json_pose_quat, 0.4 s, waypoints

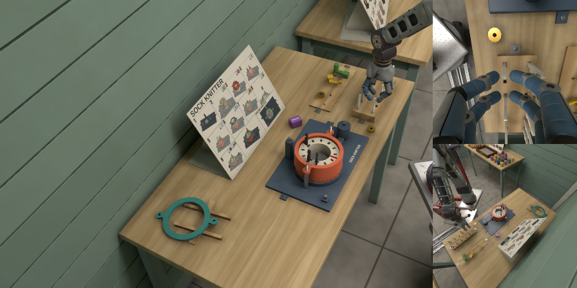R 457 -379 106, 0 0 -100, 81 -59 0, 14, tips 18 -15 146, 18 15 146, -18 14 147, -18 -14 146. Camera 1029 940 1335, 2 -69 -72, -99 8 -10
{"arm": {"position": [0.457, -0.379, 0.106], "rotation": [0.002, -0.892, -0.452, 0.001], "gripper": 0.014, "thumb": [0.018, -0.015, 0.146], "index": [0.018, 0.015, 0.146], "middle": [-0.018, 0.014, 0.147], "ring": [-0.018, -0.014, 0.146]}}

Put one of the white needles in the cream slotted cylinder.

{"arm": {"gripper": 0.003, "thumb": [0.018, -0.009, 0.146], "index": [0.018, 0.008, 0.147], "middle": [-0.018, 0.007, 0.147], "ring": [-0.018, -0.008, 0.147]}}
